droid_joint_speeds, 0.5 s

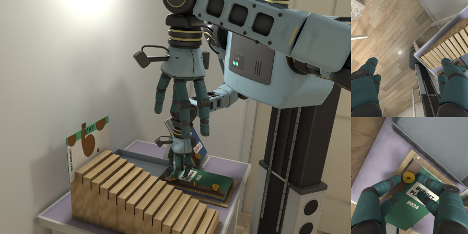R joints -41 18 -13 130 4 -86 118, 205 -206 76, 1 0 -100, -11 -99 0, 30, tips 18 -23 131, 19 23 131, -19 22 131, -19 -22 131. L joints 98 58 -80 115 -79 103 -32, 415 218 443, 0 0 -100, 0 -100 0, 112, tips 19 66 131, 19 -66 131, -19 -66 131, -19 66 131. Torso joints 852. Base. Camera 681 778 663, -39 -86 -33, -92 40 6

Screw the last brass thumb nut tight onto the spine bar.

[0.07, 0.45, 0.28, -0.07, 0.52, 0.65, -0.64, 0.73, 0.000, 0.000, 0.000, 0.000, 0.000, 0.000, 0.000, 0.000, 0.000, 0.000, 0.000, 0.000, 0.00, 0.00, 0.00, 0.00, 0.00, 0.00, 0.00, 0.00, 0.000, 0.000, 0.000, 0.000, 0.000, 0.000, 0.000, 0.000, 0.000, 0.000, 0.000, 0.000, 0.000, 0.000, 0.000, 0.000]
